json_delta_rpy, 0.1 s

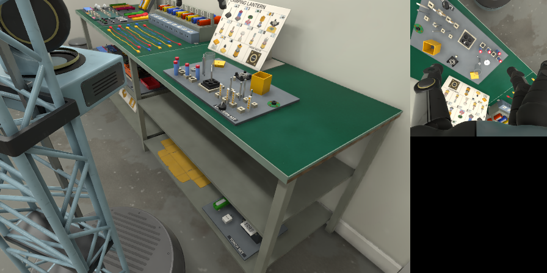R 625 -135 1129, 0 0 -100, 0 100 0, 147, tips 0 -92 175, 30 126 155, 0 78 182, -30 126 155. Camera -335 -523 1288, 75 27 -60, 36 -93 2

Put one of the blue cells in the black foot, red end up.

{"arm": {"grip": 0.72, "thumb": {"thumb_x": 0.0, "thumb_y": 4.2, "thumb_z": 1.1}, "middle": {"middle_x": 0.0, "middle_y": -7.9, "middle_z": 0.6}}}
